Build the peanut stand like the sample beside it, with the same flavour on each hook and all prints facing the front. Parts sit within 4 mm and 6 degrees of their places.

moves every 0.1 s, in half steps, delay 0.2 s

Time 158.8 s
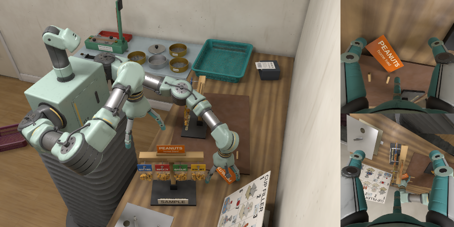C542 R461691442500600500543500590142t500418647i571541647m429541647e428652384 L540786463496600508417501444142t500579647i568460647m431460647e498703508

L496518502500502500500
L496526502
L496524502
L496518502
L496512502
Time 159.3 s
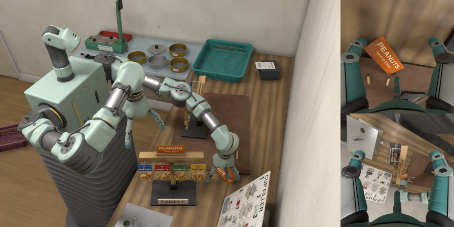C542 R461691443500600500543500590142t500418647i571541647m429541647e428652384 L540789463496600508417501444142t500579647i568460647m431460647e497705507

L496506502
L496502502
hold
hold
hold
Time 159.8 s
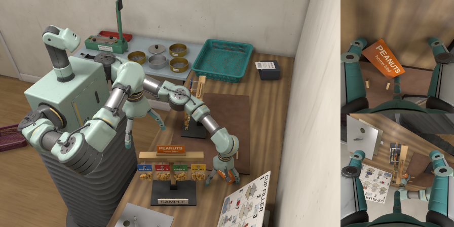C542 R461691442500600500543500590142t500418647i571541647m429541647e428652384 L541792463496600508417501444142t500579647i568460647m431460647e495708505

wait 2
Lt500491500i493504500m507504500
Lt500492501i498502501m502502501
L494496505t500495501i494504502m506504502
Lt500494501i489507503m510506502
Lt500493501i487508502m513507502
Lt500494501i488507502
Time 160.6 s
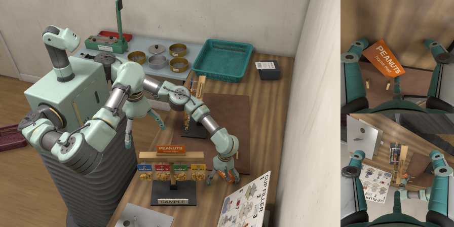C542 R461691442500600500543500590142t500418647i571541647m429541647e428652384 L541792463497600508417501444133t500572648i565462647m435463648e495708505

Lt500496500i489506501m509505501
Li489505502m509504501
hold
hold
hold
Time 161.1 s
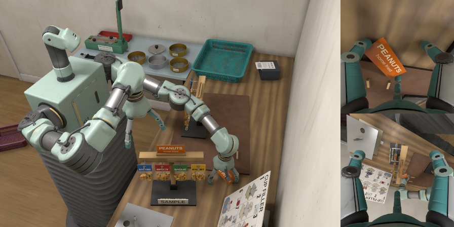C542 R461691443500600500543500590142t500418647i571541647m429541647e428652384 L541792463497600508417502444119t500565649i561467648m440467648e495708505

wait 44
L492496503
L492492503
L492490503
L494486503
L494484503t500497500i487505500m512504500
L494484503t500495499i489504499m511504500
L494482503
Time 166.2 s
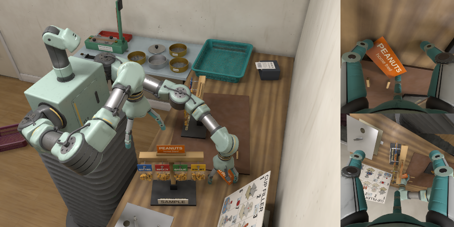C542 R461691442500600500543500590142t500418647i571541647m429541647e428652384 L541791463497600508417502444113t500564648i557469649m442469648e496707506

L494484503t500506498i501496498m498495498
L494486503t500508499i501495499
Li501494499m498493499
Li501496499
Li501500500m500499500
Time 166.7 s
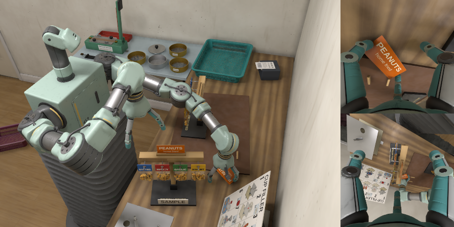C542 R461691442500600500543500590142t500418647i571541647m429541647e428652384 L540788463496600508417501444116t500565647i558468647m442468647e497705507

Li500501500m501502500
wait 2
L499496506i500501500 B500500499
L499496514500498500500 B500499497
L503496528500496500500 B500497493
L506496540500494500500 B499496489
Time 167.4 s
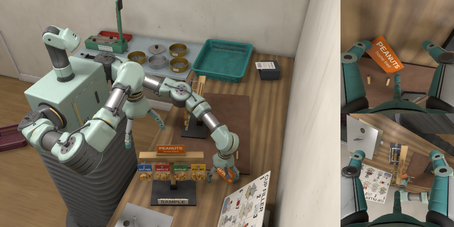C542 R461691442500600500543500590142t500418647i571541647m429541647e428652384 L540788463496600508417501444119t500567647i559466646m442466646e497705507

L509496551500492500500 B499495485
L512496561500492500500 B499493482
L515496571500490500500 B499492481
L518496577500490500500e518488558 B499492480
L518496581500488500500 B499492479
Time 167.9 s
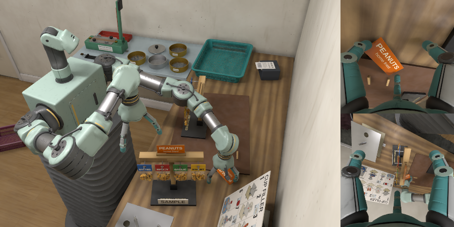C542 R457691437500600500547500588142t500418647i571541647m429541647e422652380 L540788462496600508417501445119t500567647i559466646m442466646e499704508

L518496583500488500500 B498492478
L518496581500490500500 B498493479
L518496575500490500500 B499493481
L517496569500492500500 B499494483
L514498557500492500500 B499495486
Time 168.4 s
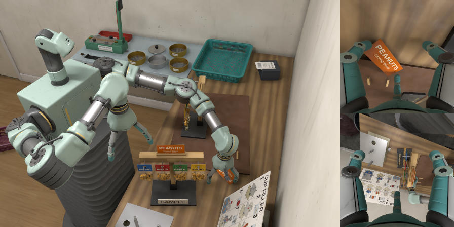C542 R449691428500600500554500584142t500418647i571541647m429541647e410652374 L540788461496600508417501445119t500567647i559466646m442466646e502701509

L509496545500494500500 B500496490
L505496534 B500497494
B500499497
L501498510500498500500
hold
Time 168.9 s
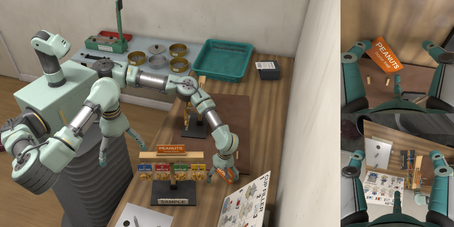C542 R445691422500600500558500582142t500418647i571541647m429541647e403653371 L540788463496600508417501444119t500567647i559466646m442466646e504699511

hold
L496496500
hold
hold
hold
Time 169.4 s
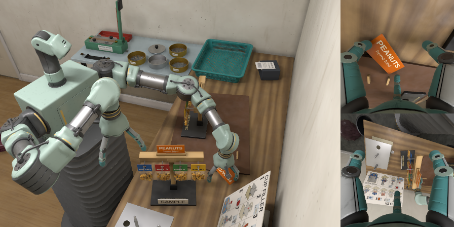C542 R445691423500600500558500581142t500418647i571541647m429541647e403652371 L541788464496600508417501444119t500567647i559466646m442466646e504700511

L505494508502500498500t500497500i496502500m504502500
L513492513504500496500t500490500i495503500m505503500
L522492518505500493500t500490500i495503500m505503500
L524492518507500493500t500496500i495503501m505503501
L524494518507500493500t500502500i495503501m505503501
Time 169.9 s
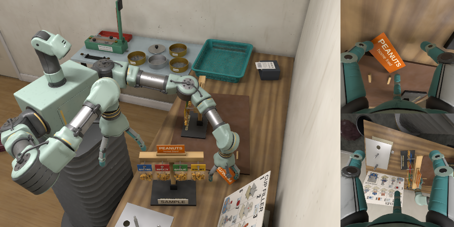C542 R445691423500600500558500581142t500418647i571541647m429541647e403652371 L542788465497600509417502444110t500561647i555468646m445468646e504699511

L522496518t500502500i496502500m504502500
L520500518506500495500t500499500
L520500516506500495500t500497500
L513500513506500495500t500497500i496502500m504502500
L509498509i499500500m499500500
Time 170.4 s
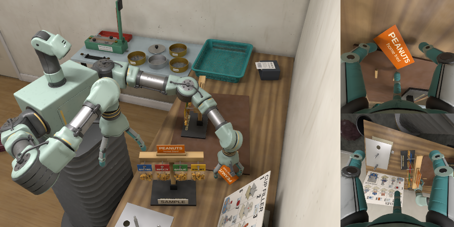C542 R445691423500600500558500581142t500418647i571541647m429541647e403652371 L547787468500599513418507444100t500560647i550471647m451471647e504700510

Li501500500m499500500
Li502499500
hold
hold
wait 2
L496496498
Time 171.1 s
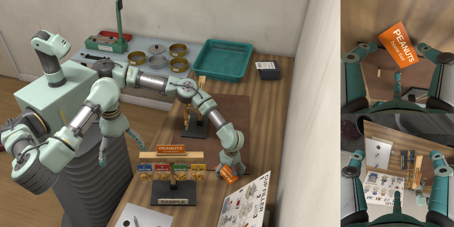C542 R445691423500600500558500581142t500418647i571541647m429541647e403652371 L550788470502599515418510444098t500557647i550471647m451472647e503701509

L496496496
hold
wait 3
L496506500498500500500
L496516502496500502500
L496522502
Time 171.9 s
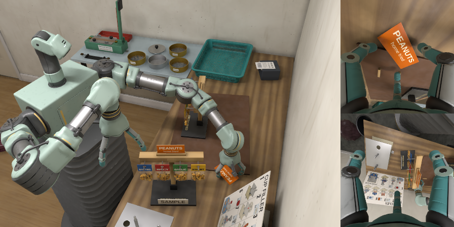C542 R445691423500600500558500581142t500418647i571541647m429541647e403652371 L550788469502599515418510444098t500557647i550471647m451472647e503701508

L496520502
hold
hold
hold
hold
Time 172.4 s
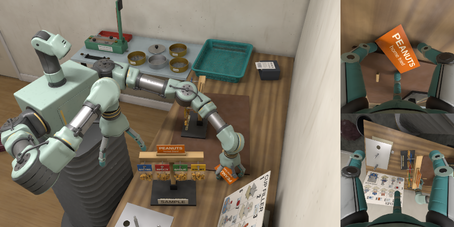C542 R445691423500600500558500581142t500418647i571541647m429541647e403652371 L550792469501599513418508444098t500557647i550471647m451472647e503704507

Lt500491500i493504500m508504500
Lt500488500i489506500m511506500
Lt500488500i490506500
Lt500498500i496502500m504502500
Lt500495499i493505499m507505499
Lt500491498i490507498m511507498
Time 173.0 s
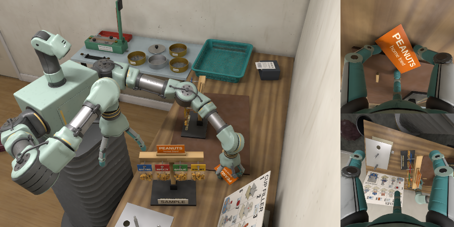C542 R445691422500600500558500581142t500418647i571541647m429541647e403652371 L549792469501599513418508444079t500548647i541476647m460476647e503704507

Lt500491499
Lt500488498i490507498m512507498
Lt500489499m508507499
L496494500t500491500i497505500m503505500
L496492500t500493499i500503500m499504500
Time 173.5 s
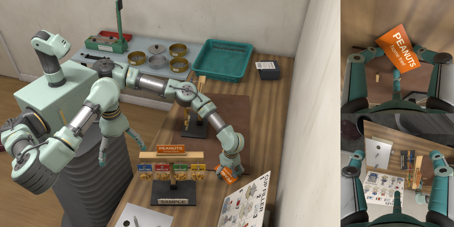C542 R445691423500600500558500581142t500418647i571541647m429541647e403652371 L550792469501599513418508444068t500547646i533478645m468478646e503704507

L496488500t500494499i502502500m498504500
L496482500t500495499i503502500m497504500
L496476502t500496500i503502500m497503500
L496474502t500496500m498501500
L496472500t500499500i501500500
L496476500t500501501i503498501m497497501
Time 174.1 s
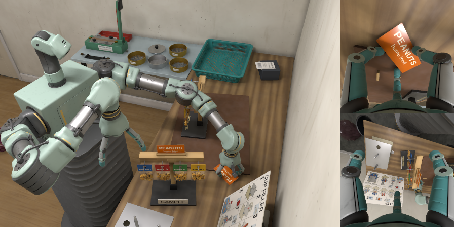C542 R445691423500600500558500581142t500418647i571541647m429541647e403652371 L550790469501599513418508444067t500544646i535480646m465480646e503703508

L496482500
L498488500
Lt500501500
hold
hold
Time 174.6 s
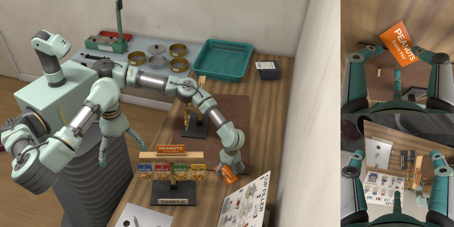C542 R445691423500600500558500581142t500418647i571541647m429541647e403652371 L549787469501599513418508444072t500544647i538478647m462478647e504700509

hold
L494498503t500504500i503498500m497498500
L492500503500498498500t500510500i509494500m491495500
L492504503
L492504501
L492504501500498500500
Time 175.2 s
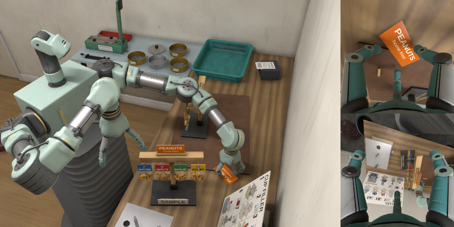C542 R445691423500600500558500581142t500418647i571541647m429541647e403652371 L549787469501599513418509444085t500551647i543475647m457475647e504700509

L492504501
L492502501
L492502501
L494504503
L496510502
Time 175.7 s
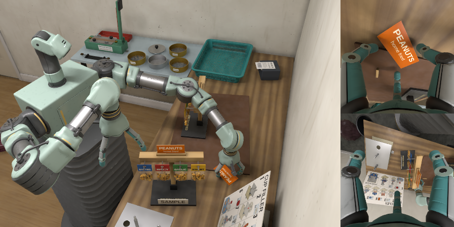C542 R445691423500600500558500581142t500418647i571541647m429541647e403652371 L549788469501599513419509443093t500555647i547473647m453473647e504701510

L496512502
L496512500
L496510500
L496508500
hold
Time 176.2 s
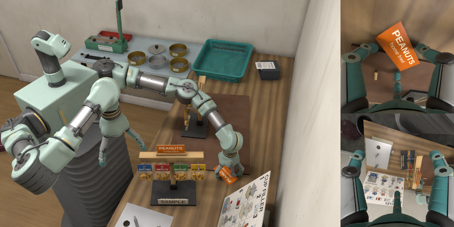C542 R445691423500600500558500581142t500418647i571541647m429541647e403652371 L548791470501599513418509443093t500555647i547473647m453473647e503703509

L496500500
hold
Lt500492500i493504500m507504500
Lt500488500i490506500m510506500
Li490506500m510506500
Lt500489500i490506500m509505500
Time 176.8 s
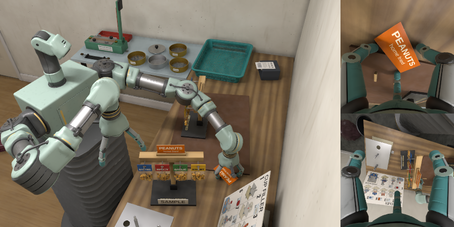C542 R445691423500600500558500581142t500418647i571541647m429541647e403652371 L548792469501599513418508443091t500554647i546473647m454473647e503704509

Lt500498499i498502499m504502499
Lt500496499i496504499m507504499
Lm505504499
Lt500492499i494505499m507505499
Li495505499
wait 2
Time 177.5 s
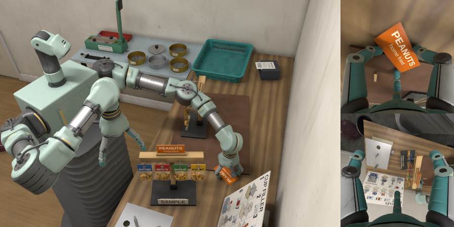C542 R445691423500600500558500581142t500418647i571541647m429541647e403652371 L548792470501599513419509443074t500547647i537477646m461477647e503704509

hold
L496496500i497505499m505506499
L496492500
L498486500
L498480500
L496474500i496504499m505504499
L494474503t500492499i495504499m506504499
L496474502t500494499i495503499m506503499
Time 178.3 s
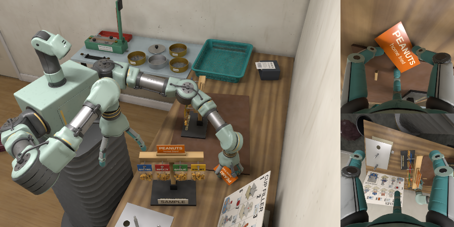C542 R445691423500600500558500581142t500418647i571541647m429541647e403652371 L548790469501599513419509443066t500543646i534480646m465480646e503703509

L496476502i496503500
L498480500t500494500i495504500m505504500
L498484500t500501501i503499501m496498501
L496490500i504498501
hold
